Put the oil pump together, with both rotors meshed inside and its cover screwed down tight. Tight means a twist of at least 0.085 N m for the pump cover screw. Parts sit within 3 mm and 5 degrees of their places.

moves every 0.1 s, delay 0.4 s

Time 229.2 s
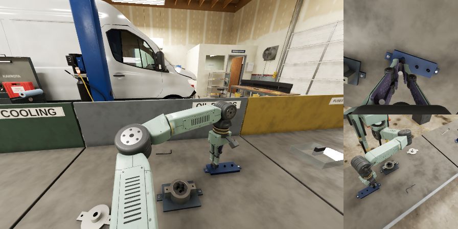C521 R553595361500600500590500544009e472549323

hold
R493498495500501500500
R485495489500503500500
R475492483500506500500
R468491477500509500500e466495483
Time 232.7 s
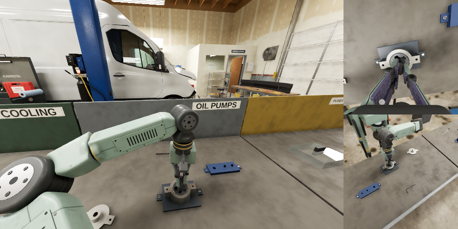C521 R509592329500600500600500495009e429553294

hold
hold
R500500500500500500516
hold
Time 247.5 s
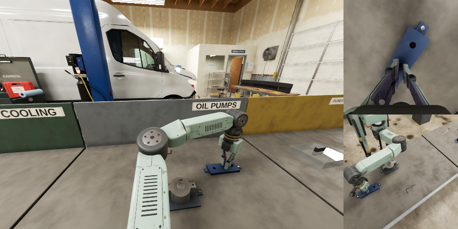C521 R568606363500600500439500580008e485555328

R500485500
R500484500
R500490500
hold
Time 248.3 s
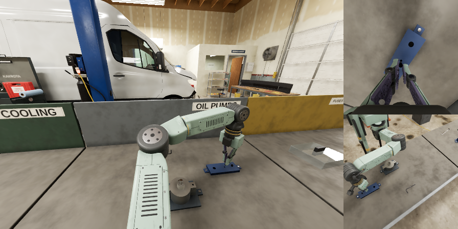C521 R568599363500600500439500580008e486552327

R470492480500462500500e467496490
R468492479499455500500e466496488
R468492479499451500500e467498488
R470492479499449500500e469497487
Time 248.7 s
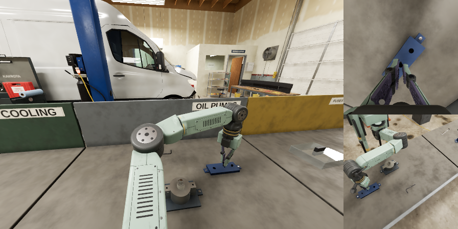C521 R563598360500600500427500569008e482550326

R470493480499448501500e471499487
R470492481499449501500e472497484
R470492481499448500500e472499483
R470492480499447500500e471496480
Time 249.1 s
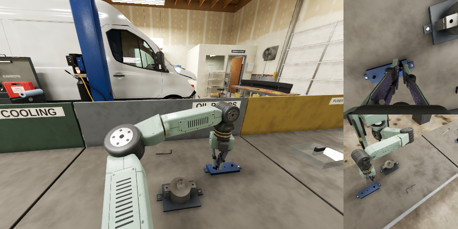C521 R549594351501600501400501507008e467548321

R469492479499449500500e472498480
R468492479499453500500e471494474
R468493479499457500500e473487467
R474498483499468501500e478488470
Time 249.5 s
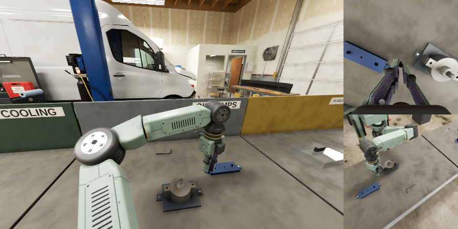C521 R536591342500600501425501434008e454547314

R482504488499480501500e485495480
R491508494499490500500
R497510498
hold
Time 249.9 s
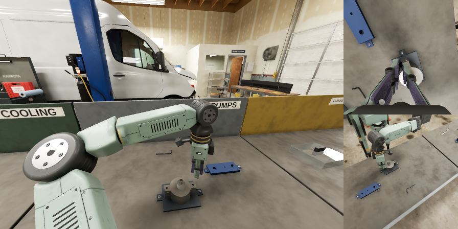C521 R523588333500600501482501402008e441544302

hold
hold
R500502501
R500505501
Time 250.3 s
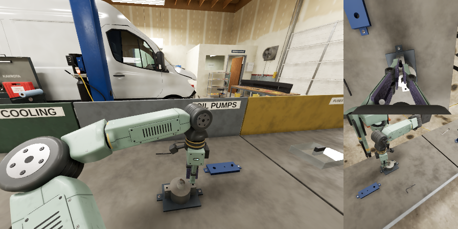C521 R519591331500600499495499400008e437543296

R500505500
R500505500
R500505500
R500505500
R500504500
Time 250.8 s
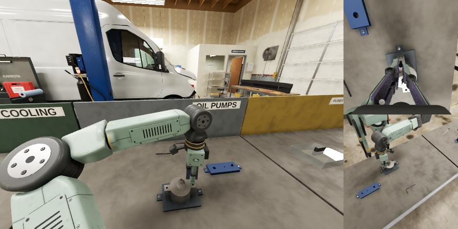C521 R519592331500600499495499400008e437543297

R500504500
R500503500
hold
hold
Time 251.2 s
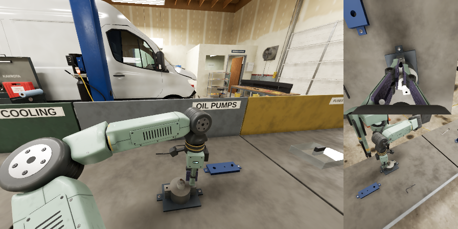C521 R519594331500600499495500400008e436544297

R501501501500524500500
R501501502501549500500e499527518
R501501503500559500500
R502501502500558500500
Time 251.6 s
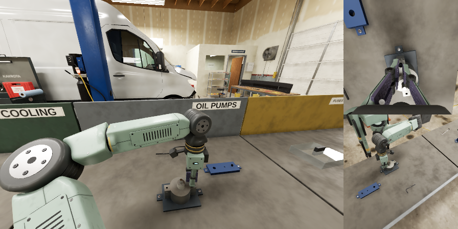C521 R519595331500600500495500400008e436544297

R502501502500559500500e503514510
R503501501500559500500e502502503
R503501501500560500500e502502503
R503501500500558500500e501501502
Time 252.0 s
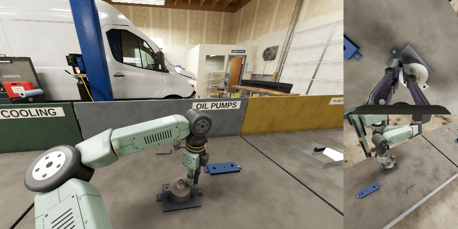C521 R520596332500600500433500426008e436553303

R502501499500559499500e501501501
R502501499500560500500e501503502
R502501498500560500500e501500501
R502501498500559500500e501496499
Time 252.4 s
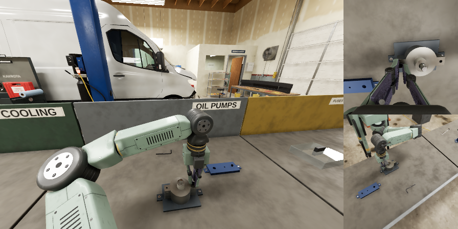C521 R521596332500600500400500505008e437557306

R501501498500559500500e500502501
R500501498499558500500e500502501
R500501497499559500500e500500500
R499501497500559500500e499502500
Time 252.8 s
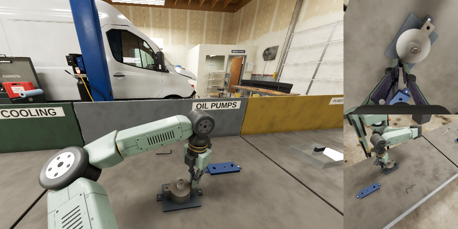C521 R522596332500600500441500581008e438557306

R499501498500560500500e498500498
R498501498500559500500e498497496
R498501499500558500500e498500498
R497501499500558500500e499501499
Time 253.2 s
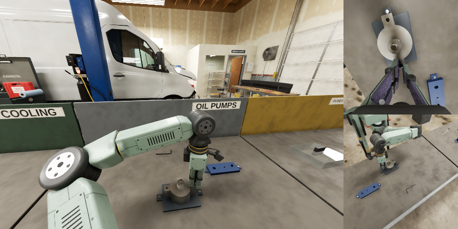C521 R522596331500600500525500597008e438557306

R497500500500559500500e498500498
R497500500500558500500e499501499
R497500501500560500500e498502499
R497500502500558500500e500501500
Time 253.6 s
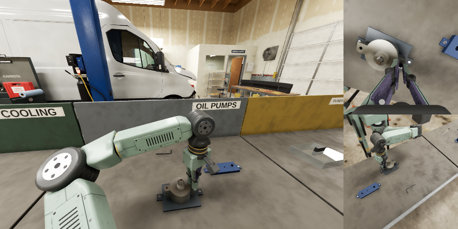C521 R521596330500600500591500541008e437557306

R498500502500559500500e500506503
R498500502501555500500
R499500502501535500500
R500500501500512500500
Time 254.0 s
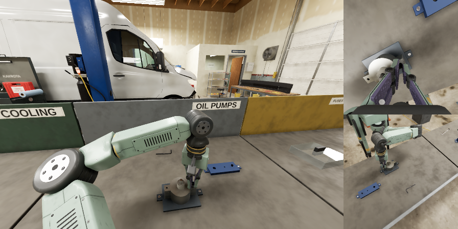C521 R520596330500600500590499456008e436557305

R500500500500502500500
hold
R500500500500500500510
R500500500500500500507
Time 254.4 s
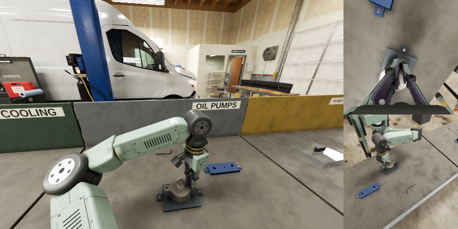C521 R519596330500600500546500411008e437563307

hold
hold
R500500500500496500500
R501500500500475500500e498485492
R502500500500453500500
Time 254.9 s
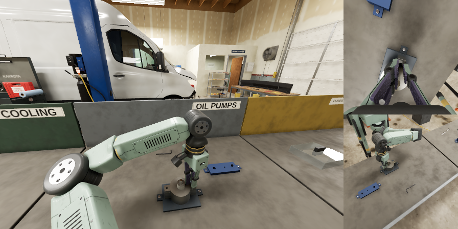C521 R519596330500600500545500411013e437563308

R502499499500443500500
R502499500500440500500e502467483
R502500500500440500500e502478489
R502500500500440500500e501490495
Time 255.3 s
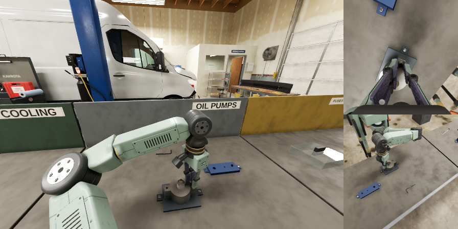C521 R520596330500600500559500419015e436560306

R502500501500441500500e501499500
R501500501500440500500e501502502
R501500501500441500500e500503503
R501500501500441500500e500505504
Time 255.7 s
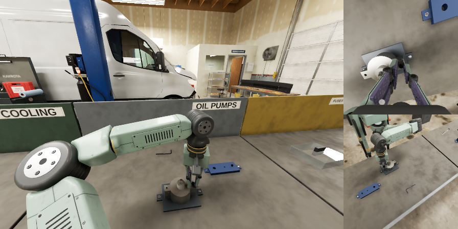C521 R521596330500600500600500494015e437548300

R501500501500440500500e500501501
R501500501500440500500e500500500
R500500502501440500500e500501501
R500500502501440500500e500499499
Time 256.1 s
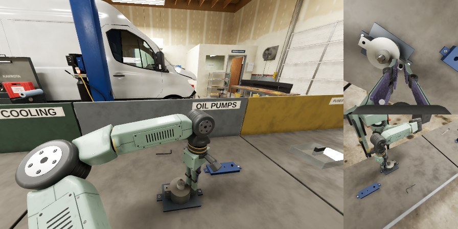C521 R521596331500600500568500573015e437548301

R499500501500441500500e500497498
R499500501500440500500e500501500
R499500501500441500500e499501500
R499500501500441500500e499498498
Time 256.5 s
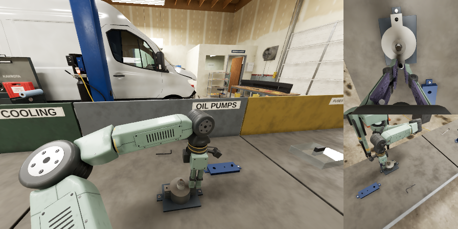C521 R521596331500600500484500599015e437549301

R498500500500440500500e499500499
R498500500500440500500e499505502
R498500500500441500500e499504501
R499501500500442500500e499498498
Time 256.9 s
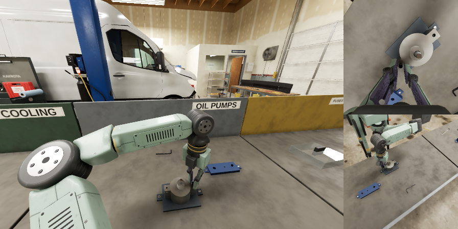C521 R521596332500600500414500551015e437548301

R498501500500448500500e499501499
R498501500500456500485e499500498
R499500500500474500500
hold
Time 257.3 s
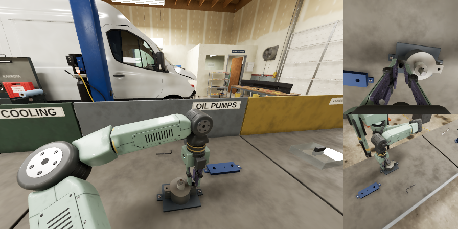C521 R520596332500600500407500464015e437549301

R500500500500499500500
hold
hold
hold
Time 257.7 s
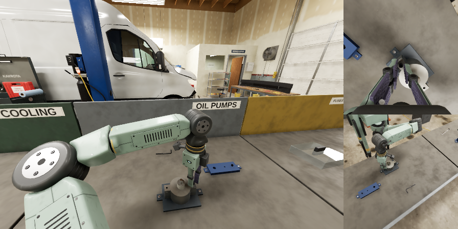C521 R520596332500600500445500417015e436548300

hold
hold
hold
hold
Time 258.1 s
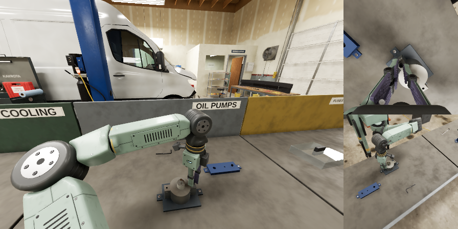C521 R520596332500600500446500416009e436548300

hold
R501500501500524500500
R502500501500549500500e501526517
R502500501500557500500
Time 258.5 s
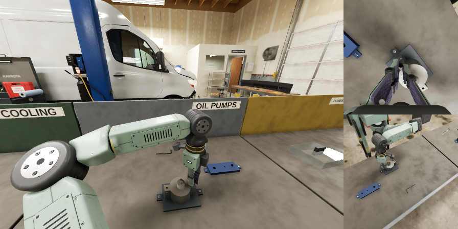C521 R520596332500600500446500416008e436548300

R502500501500557499500e502514509
R503500500500557500500e501499501
R503500500500557500500e502502503
R502500499499558500500e502501502
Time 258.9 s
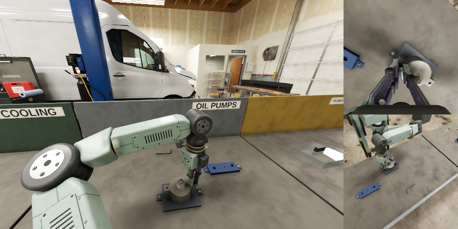C521 R520596332500600500420500441008e437553303

R502500499499558500500e501497500
R502500498500558500500e501502502
R501500498500557500500e500501501
R501500498500559500500e499499499
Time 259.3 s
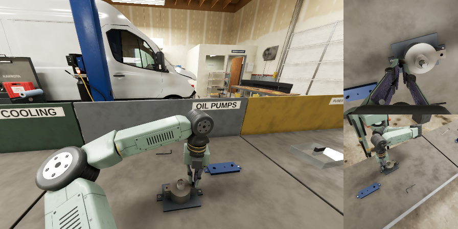C521 R521596332500600500403500522008e438557306

R500500498500558500500e499502500
R500500498500557500500e499502500
R499500498500557500500e499502500
R499500498500558500500e498501499
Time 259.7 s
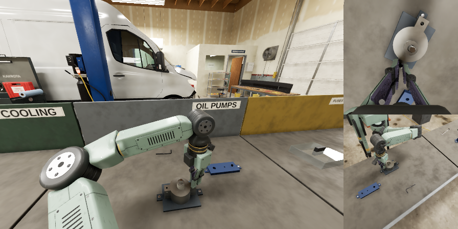C521 R522596331500600500455500589008e438557306

R498501498500559500500e499497497
R498501499500559500500e498496496
R498500499500558500500e499501499
R497500500500557501500e499500499
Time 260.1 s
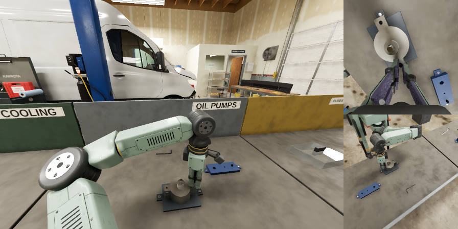C521 R522596330500600500538500592008e438557306

R497501500500558501500e498497497
R498501501500558500500e499500499
R498501501500559500500e499500499
R498501502500557500500
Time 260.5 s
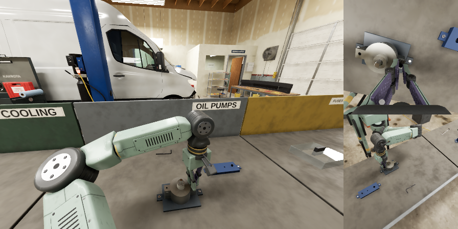C521 R521596330501600500596500529008e437557305

R498501502500554500500e502520510
R499501502500535500500
R500500501500513500500
hold
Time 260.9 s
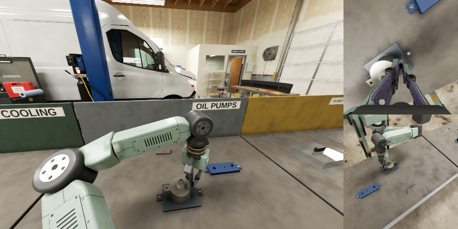C521 R520596330500600500584500445008e436557305

hold
R500500500500500500510
R500500500500500500507
hold
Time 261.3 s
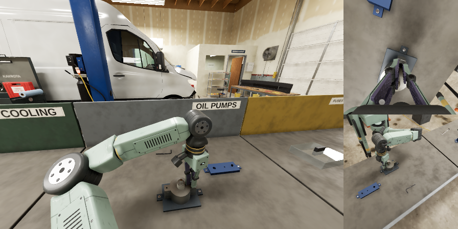C521 R520596330500600500545500411008e437562308

R500501500
R500501500500496500500
R501500500500475500500
R502499499500453500500
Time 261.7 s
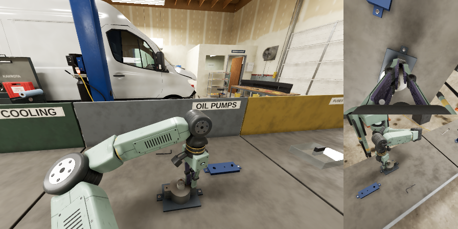C521 R520596330500600500545500411011e437562308

R502499499500443500500e499469484
R502500500500441500500
R502500501500441500500e501476487
R502499500500441500500e501490495
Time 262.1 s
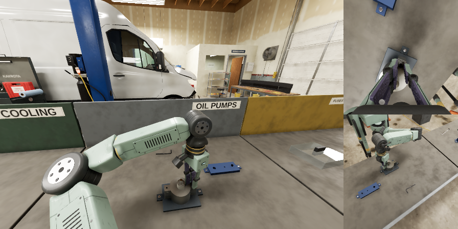C521 R520596330500600500559500419015e437561306

R501500500500440500500e501498499
R501500501500440500500e500502502
R501500501500442500500e500506504
R501500501500441500500e501502502
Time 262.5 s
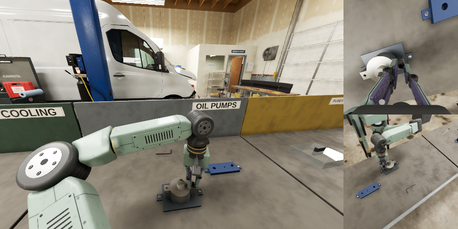C521 R521596330500600500600500493015e437548300

R501500502500440500500e501498500
R501500502500442500500e500500501
R500500501500440500500e500501501
R499500501500441500500e500498498
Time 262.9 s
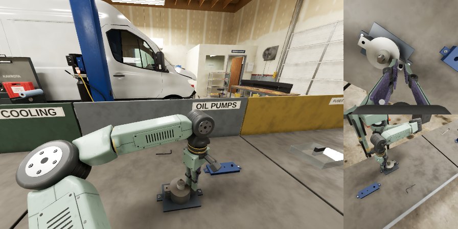C521 R521596330500600500568500573015e437549301

R499500501500441500500e500499499
R499500501500440501500e500505503
R499500501500440501500e500504502
R499500501500440500500e499499498
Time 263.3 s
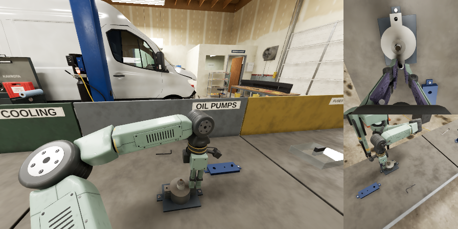C521 R521596331500600499485501599015e437549301

R499500500500441500500e499500499
R499500500500440500500e498502500
R498500500500440500500e499499498
R498500500500441500500e499499498
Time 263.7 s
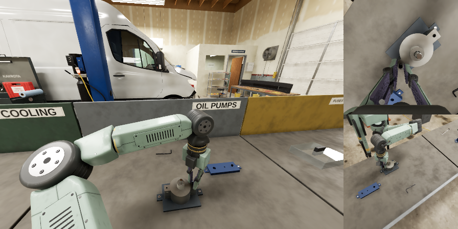C521 R521596332500600500413500550015e437549301

R498500500500448500500e499500499
R498501500500457500485e499502500
R499501500500475500500
R499500500500492500500
